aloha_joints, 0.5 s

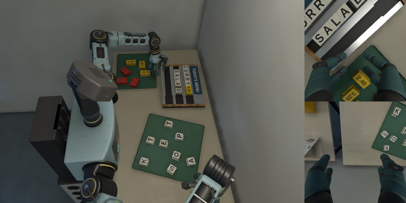R joints 121 60 -96 106 111 -106 -42, 427 -261 302, 0 0 -100, 0 100 0, 112, tips 19 -66 131, 19 66 131, -19 66 131, -19 -66 131. L joints 72 104 -85 94 104 -71 30, 350 561 80, 13 -14 -98, -73 -68 0, 39, tips 19 28 131, 19 -28 131, -19 -28 131, -19 28 131. Torso joints 682. Base. Camera 225 -491 1162, 5 60 -80, 100 -8 0
[1.251, 1.817, -1.487, 1.634, 1.808, -1.237, 0.519, 0.35, 0.019, 0.028, 0.131, 0.019, -0.028, 0.131, -0.019, -0.028, 0.131, -0.019, 0.028, 0.131, 2.107, 1.045, -1.671, 1.842, 1.933, -1.847, -0.736, 1.00, 0.019, -0.066, 0.131, 0.019, 0.066, 0.131, -0.019, 0.066, 0.131, -0.019, -0.066, 0.131, 0.682, 0.000, 0.000, 0.000]

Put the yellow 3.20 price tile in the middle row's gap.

[1.225, 1.912, -1.492, 1.661, 1.706, -1.191, 1.269, 0.36, 0.019, 0.028, 0.131, 0.019, -0.028, 0.131, -0.019, -0.028, 0.131, -0.019, 0.027, 0.131, 2.106, 1.044, -1.671, 1.841, 1.933, -1.847, -0.737, 1.00, 0.019, -0.066, 0.131, 0.019, 0.066, 0.131, -0.019, 0.066, 0.131, -0.019, -0.066, 0.131, 0.682, 0.000, 0.000, 0.000]
